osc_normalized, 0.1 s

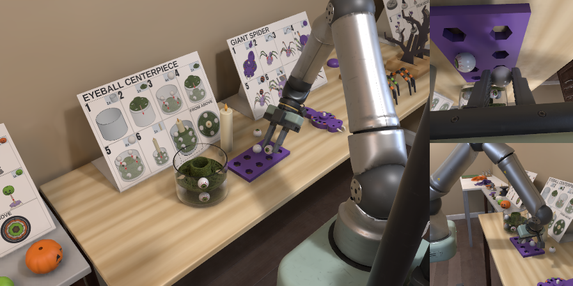R 448 -123 51, -10 65 -75, -99 -14 1, 27. Base. Camera -197 608 788, 63 -50 -60, -64 -76 -4

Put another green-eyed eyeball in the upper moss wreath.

[0.020, 0.084, 0.127, -0.066, 0.035, -0.076, 1.00, 0.000, 0.000, 0.000]
